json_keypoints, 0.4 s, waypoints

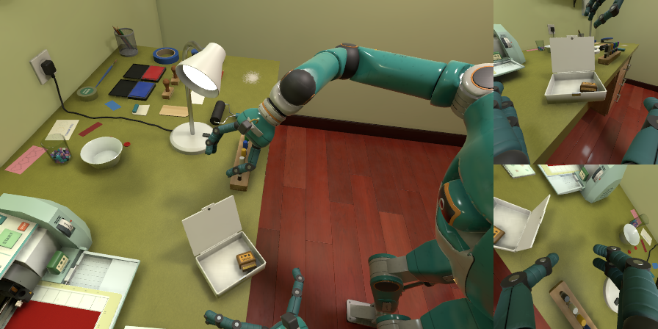R 653 -61 920, 62 28 -73, 74 -52 43, 51, tips 0 -35 146, 12 34 147, -12 34 147. L 544 179 806, 61 -77 -18, -79 -61 -8, 126, tips 0 101 126, 12 -101 129, -12 -100 132. Camera 551 420 1422, 6 -69 -72, -99 -14 4
{"right": {"points": [578.6, -94.9, 1007.2, 626.8, -42.3, 904.3, 679.6, -79.6, 934.9], "thumb": [0.0, -34.6, 145.7], "index": [11.5, 33.9, 146.7], "middle": [-11.5, 33.9, 146.7]}, "left": {"points": [470.9, 270.9, 827.8, 486.9, 133.9, 800.9, 602.1, 223.1, 812.0], "thumb": [0.0, 100.8, 126.1], "index": [11.5, -101.3, 129.2], "middle": [-11.5, -99.8, 131.7]}}

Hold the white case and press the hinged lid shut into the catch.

{"right": {"points": [576.2, -95.0, 1009.1, 624.0, -42.2, 906.0, 677.4, -79.6, 936.8], "thumb": [0.0, -34.9, 145.7], "index": [11.5, 34.3, 146.7], "middle": [-11.5, 34.3, 146.7]}, "left": {"points": [471.3, 270.4, 822.6, 486.4, 133.4, 795.7, 602.2, 221.7, 806.9], "thumb": [0.0, 102.1, 124.7], "index": [11.5, -102.0, 128.6], "middle": [-11.5, -103.9, 127.2]}}
